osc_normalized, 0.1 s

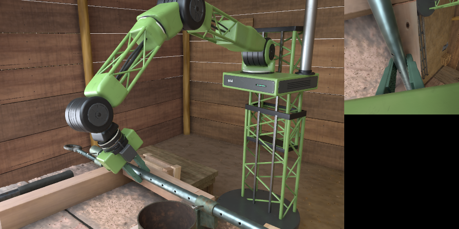R 916 371 891, -56 2 -83, -82 -19 54, 23. Base. Camera 1230 1032 1260, -51 -82 -25, -85 53 -2

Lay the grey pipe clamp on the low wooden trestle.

[0.029, 0.003, 0.014, 0.000, 0.000, 0.000, 1.00, 0.000, 0.000, 0.000]
